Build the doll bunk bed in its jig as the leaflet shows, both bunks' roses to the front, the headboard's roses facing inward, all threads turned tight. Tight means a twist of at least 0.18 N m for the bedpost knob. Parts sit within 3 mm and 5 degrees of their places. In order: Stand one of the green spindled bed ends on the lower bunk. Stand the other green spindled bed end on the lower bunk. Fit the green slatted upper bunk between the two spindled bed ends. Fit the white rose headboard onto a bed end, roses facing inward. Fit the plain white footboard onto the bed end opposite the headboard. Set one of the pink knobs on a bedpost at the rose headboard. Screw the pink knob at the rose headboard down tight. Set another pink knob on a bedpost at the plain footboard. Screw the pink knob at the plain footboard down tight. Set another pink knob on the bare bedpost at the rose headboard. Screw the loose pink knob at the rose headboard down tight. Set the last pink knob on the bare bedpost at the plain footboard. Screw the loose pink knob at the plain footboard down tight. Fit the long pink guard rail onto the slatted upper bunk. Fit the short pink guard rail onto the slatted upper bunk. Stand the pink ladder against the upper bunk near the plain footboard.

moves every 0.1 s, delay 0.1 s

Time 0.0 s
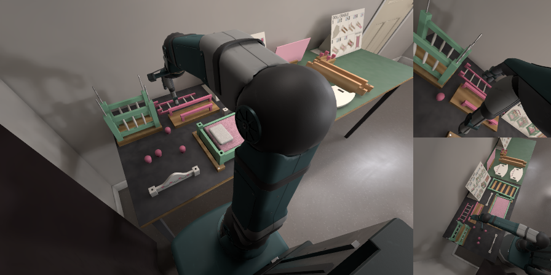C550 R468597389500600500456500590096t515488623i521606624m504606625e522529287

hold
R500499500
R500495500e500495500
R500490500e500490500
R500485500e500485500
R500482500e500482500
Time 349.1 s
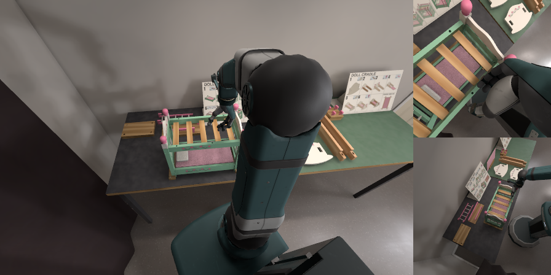C550 R511627377441580490579560513038t515520625i521573626m504573626e525530294

hold
B500500499
B504500492
B512500479
B521499463
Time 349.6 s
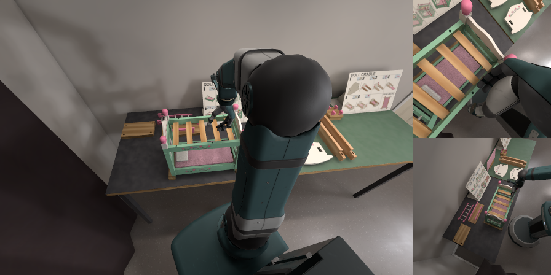C550 R510627377441580490579560513038t515520625i521573626m504573626e525530295

R500501503 B529499449
R501501502 B535498439
B539498431
B541497427
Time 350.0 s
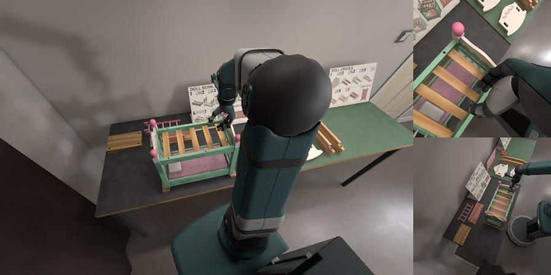C550 R511627377441580490579560513038t515520625i521573626m504573626e525530295

B542497425
R501500501 B541497428
B537498435
B532498445
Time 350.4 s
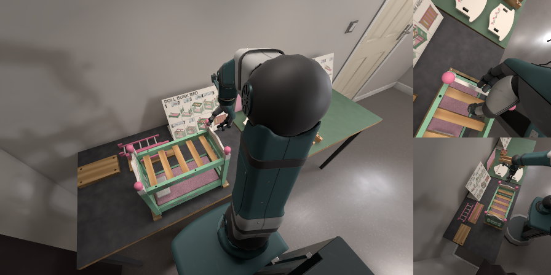C550 R511627377441580490579560513038t515520625i521573626m504573626e526530294

B525499456
R500499499 B517499471
R499499498 B508500486
hold
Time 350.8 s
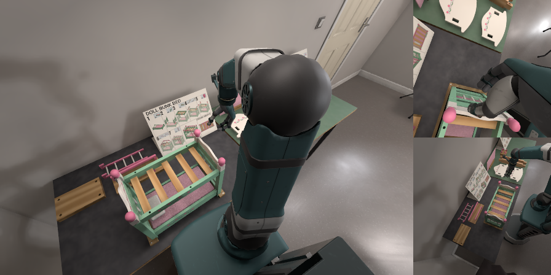C550 R511627377441580490579560513038t515520625i521573626m504573626e525530294

hold
hold
hold
hold
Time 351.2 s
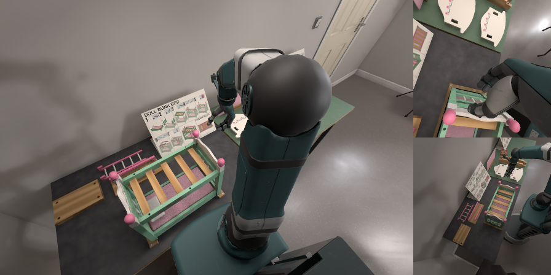C550 R511627377441580490579560513038t515520625i521573626m504573626e525530294

hold
R487496498502493500500t500502500i500498500m500498500
R471491496504485500500
R455487492507478501500
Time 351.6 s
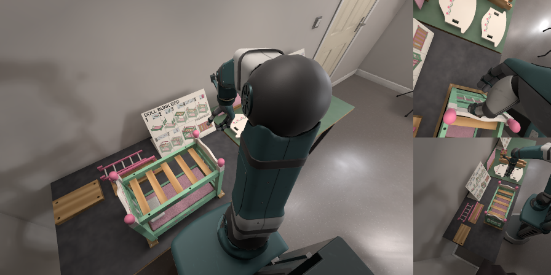C550 R509627377441580489578560516037t515521625i521573626m504572626e525530294

R446487490508473501500
R441493490509470501500
R438501492510469501500
R438513493510470502500
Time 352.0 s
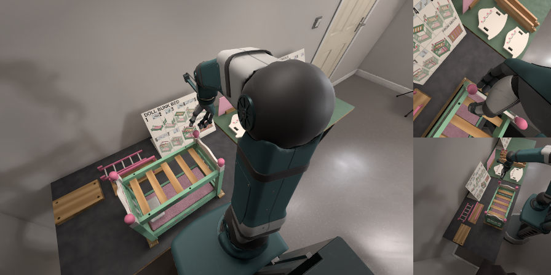C550 R488622373447581477565557550034t515522625i521571626m505571626e523529290

R440523493510470502500
R441532494511471502500
R443536496511473502500
R445538496511474502500
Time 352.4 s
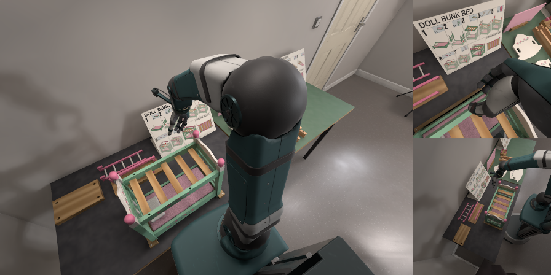C550 R465631371458585468536548580034t515522625i521571626m505571626e517531295

R446539496511475502500
R447541497511476502500
R449541498511477502500
R449542498512478502500
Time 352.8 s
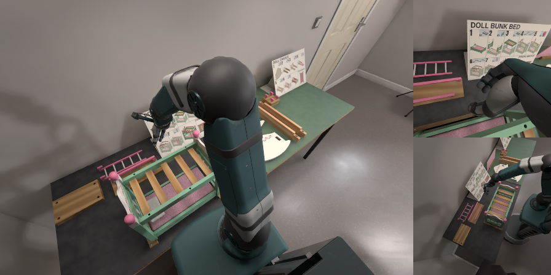C550 R443647370469589467503535593034t515522625i521571626m505571626e505536305

R450542498512479502500
R451543498512480502500
R452543500512481502500
R452545500512481502500
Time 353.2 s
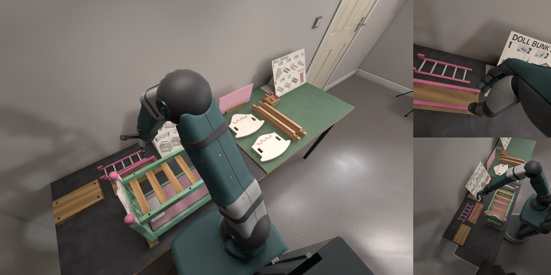C550 R423664370477594473473520594034t515522625i521571626m505571626e490546315

R454545500512483502500
R460545500510485502500
R467543501509488502500
R479536501506492502500
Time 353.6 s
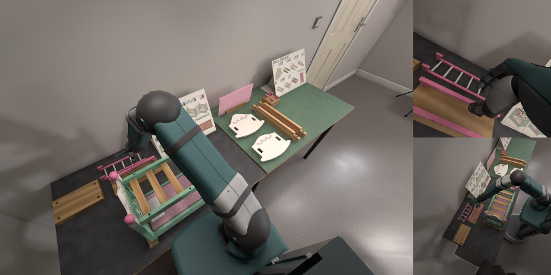C550 R405683370481597483449505586034t515522625i521571626m505571626e475562321

R489528501503496501500
R496516500
R499506500501500501500
hold
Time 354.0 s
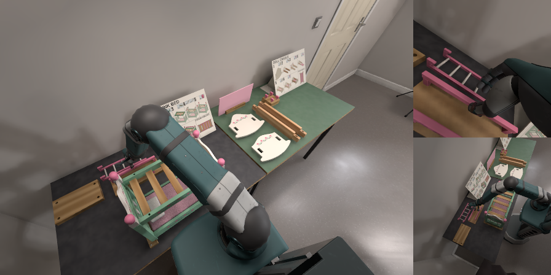C550 R399695371482597487443500582034t515522625i521571626m505571626e468572324

hold
R500512501
R500523501
R500526501
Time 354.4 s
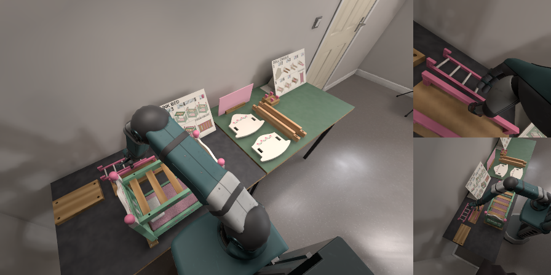C550 R399696371481597488443499582034t515522625i521571626m505571626e467574325

R500519501
R501511500
hold
hold
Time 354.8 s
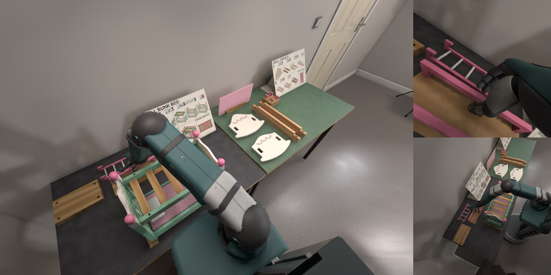C550 R399704371481597487443500582034t515522625i521571626m505571626e465580327

hold
Rt500507500i500494500m500494500
hold
Rt500507500i500494500m500494500
Rt500506500i500494500m500494500
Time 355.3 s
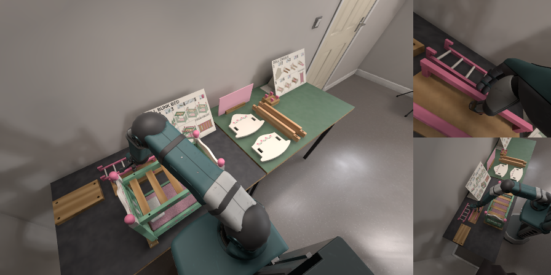C550 R399705371481597488443499582025t515527625i521567626m505566626e465580327

Rt500506500i500494500m500494500
Rt500506500i500493500m500494500
Rt500506499i500493499m500494499
Rt500503499i500493499m500499499
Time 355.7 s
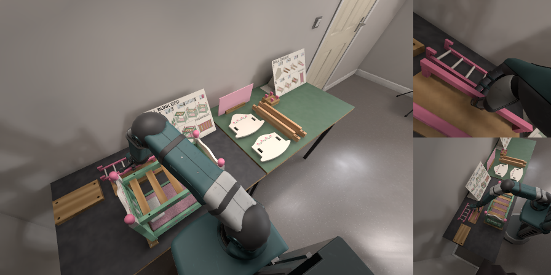C550 R399705371481597488443499582011t515534625i521560626m505560626e465580327

Rt500506498i500497499m500498499
Rt501512497i500495498m500497499
Rt502517494i500491496m500495498
hold
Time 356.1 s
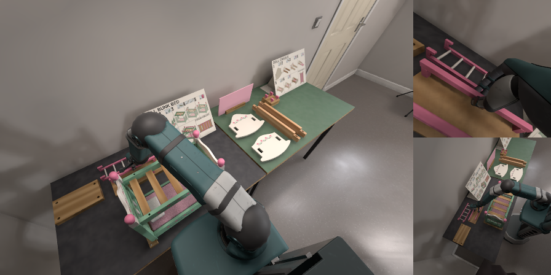C550 R399705371481597488443499582009t515535625i521558626m504558626e465580327

Rt501516494i499489496m500494497
hold
hold
R500493500
R500487500
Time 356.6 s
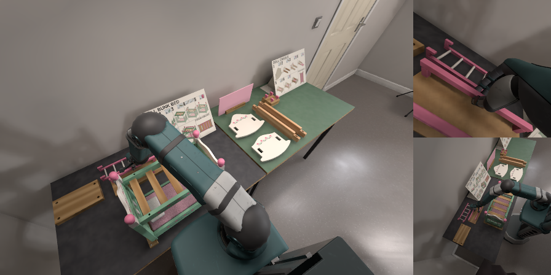C550 R399705371481597488443499582007t515536624i521558626m504558625e465580327

R500485500
R500487500
R500492500
hold
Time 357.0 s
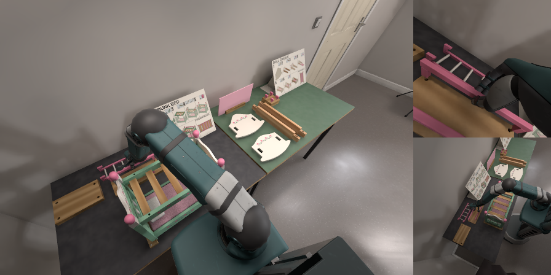C550 R399700371481597488443499582007t515536624i521558626m504558625e467576326

R500499500
hold
R500497500
R502486501500498497500
R505472501500494493500
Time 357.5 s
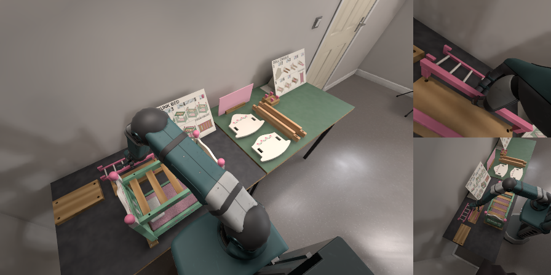C550 R399698371481597488443499582007t515536624i521558626m504558625e467575325

R509460502502488487500
R512455502502482483500
R514458503503478480500
R515464502503474480500
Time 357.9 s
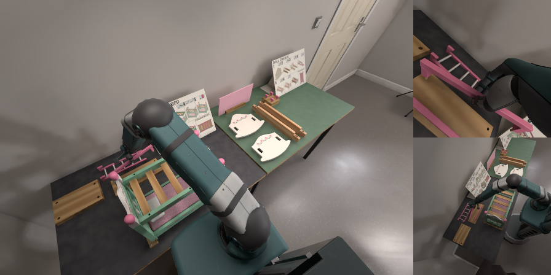C550 R403684372499599488432508572007t515536624i521557626m504558625e472565322

R516469502503472481500
R516472502503470482500
R515475502502469483500
R515477502501469483500
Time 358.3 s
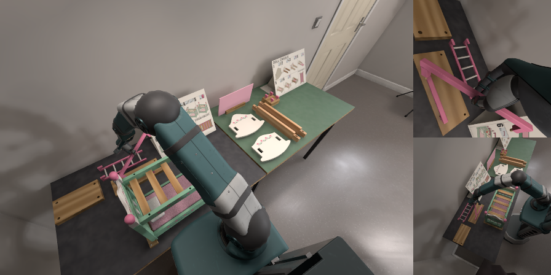C550 R410670373528596499413526542007t515536624i521557626m504558625e476559320

R514478503500469484500
R514478503499468486500
R514478504498468487500
R513479504497468488500
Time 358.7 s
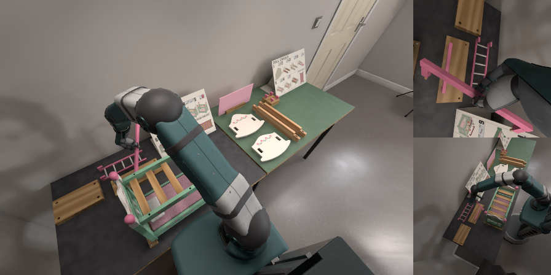C550 R417661375545588517411546502007t515536624i521557626m504558625e478558319

R512479503496467488500
R512480502495467489500
R513480500494468490500
R514480498492468490500
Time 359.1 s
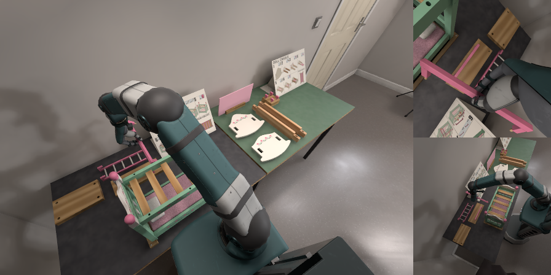C550 R421653376548581533426557466007t515536624i521558626m504558625e478557319

R516479495490468490500
R519478491488469490500
R521478487487470491500
R523479484485471491500
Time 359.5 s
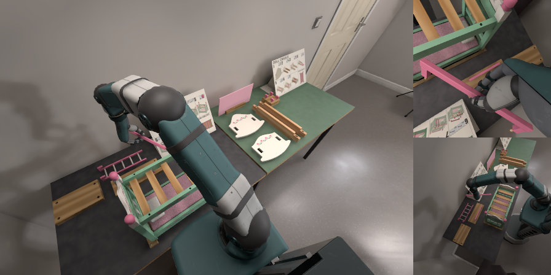C550 R429643375539580545463558428007t515536624i521558626m504558625e479556319

R525481481483471492500
R525482479482471493500
R526484477480472494500
R526486476479473495500
